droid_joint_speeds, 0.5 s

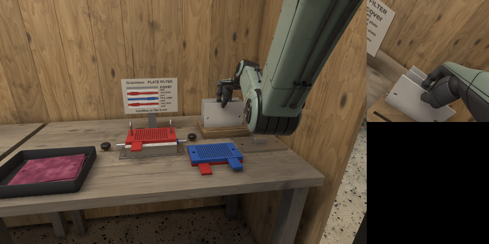R joints 77 22 82 15 -51 -18, 302 -670 980, 14 -28 -95, 44 -84 31, 0, tips 24 46 149, 37 63 150, 5 64 149, -16 66 145. Torso joints 763. Base. Camera 158 280 1261, 32 -87 -37, -94 -35 0

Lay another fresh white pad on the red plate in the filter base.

[-0.04, 0.30, -0.04, -0.20, -0.69, 0.17, 1.00, 0.000, 0.000, 0.000, 0.001, -0.003, -0.001, 0.000, 0.000, 0.000, 0.000, 0.000, 0.000, 0.000, 0.000, 0.000, 0.000]
